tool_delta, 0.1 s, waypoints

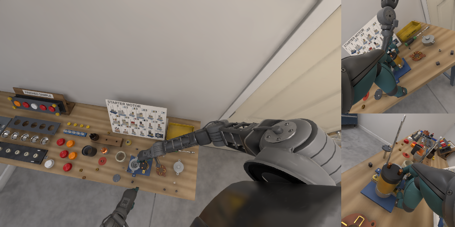R -170 961 95, 0 99 -16, -100 0 4, 5, tips 12 33 106, 25 61 108, 6 44 74, -10 41 66. L -196 854 -102, 0 100 0, -24 0 -97, 36, tips 15 -12 124, 16 -82 126, 6 -43 74, -10 -40 66. Base. Camera 1027, 0 90 43, 100 0 0

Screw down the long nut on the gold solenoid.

R501500500500500500495t501510498i498488496m500500500r500500500 L500499500500499499501t499500500i500500500m500500500r500500500 B500500500
